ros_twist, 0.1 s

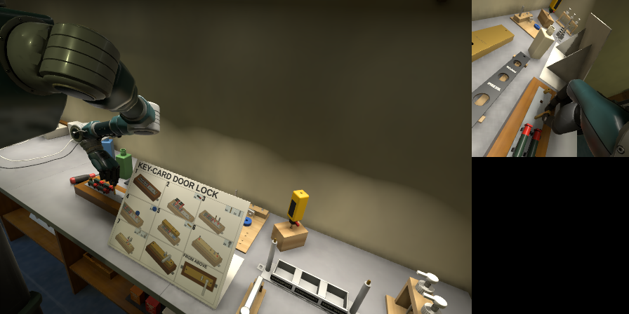R 389 70 99, -4 -5 -100, -33 -94 6, 0, tips 16 37 124, 17 53 125, 6 45 63, -10 43 56, -22 42 51. Base. Camera -308 -490 637, 90 10 -42, 17 -98 11

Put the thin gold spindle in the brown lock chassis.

twist: {linear: {x: 0.000, y: 0.001, z: -0.023}, angular: {x: 0.00, y: 0.00, z: 0.00}}
gripper: {position: 0.000}
thumb: {thumb_x: 0.000, thumb_y: 0.000, thumb_z: 0.000}
index: {index_x: 0.000, index_y: 0.000, index_z: 0.000}
middle: {middle_x: 0.000, middle_y: 0.000, middle_z: 0.000}
ring: {ring_x: 0.000, ring_y: 0.000, ring_z: 0.000}
little: {little_x: 0.000, little_y: 0.000, little_z: 0.000}
cmd_vel: {linear: {x: 0.000, y: 0.000}, angular: {z: 0.00}}
